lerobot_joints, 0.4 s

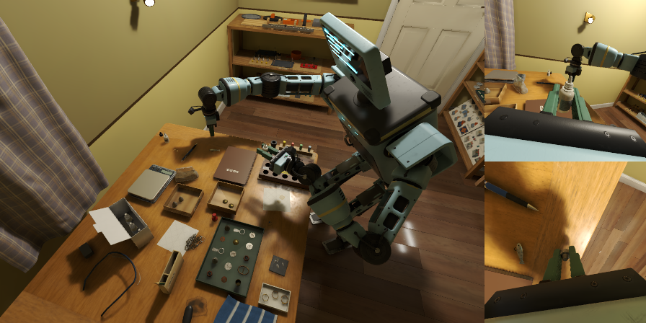R joints 126 22 -90 32 90 -90 11, 715 -322 35, 0 0 -100, 0 -100 0, 16. L joints 82 35 -50 123 33 -30 26, 556 2 176, 59 -81 -1, -81 -59 -2, 23. Torso joints 264. Base. Camera 806 665 843, -17 -67 -72, -97 25 0
{"right_j1.pos": 126.0, "right_j2.pos": 21.9, "right_j3.pos": -89.9, "right_j4.pos": 32.4, "right_j5.pos": 89.9, "right_j6.pos": -90.4, "right_j7.pos": 10.8, "right_grip.pos": 14, "left_j1.pos": 82.0, "left_j2.pos": 35.1, "left_j3.pos": -50.3, "left_j4.pos": 122.5, "left_j5.pos": 33.3, "left_j6.pos": -30.0, "left_j7.pos": 26.2, "left_grip.pos": 21, "t1.pos": 263.7, "forward.pos": 0.0, "left.pos": 0.0, "turn_left.pos": 0.0}

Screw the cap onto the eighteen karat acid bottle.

{"right_j1.pos": 131.1, "right_j2.pos": 24.8, "right_j3.pos": -87.2, "right_j4.pos": 47.0, "right_j5.pos": 89.9, "right_j6.pos": -96.9, "right_j7.pos": 16.7, "right_grip.pos": 10, "left_j1.pos": 82.0, "left_j2.pos": 35.1, "left_j3.pos": -50.3, "left_j4.pos": 122.5, "left_j5.pos": 33.3, "left_j6.pos": -30.0, "left_j7.pos": 26.2, "left_grip.pos": 19, "t1.pos": 263.7, "forward.pos": -0.1, "left.pos": -0.1, "turn_left.pos": 0.0}
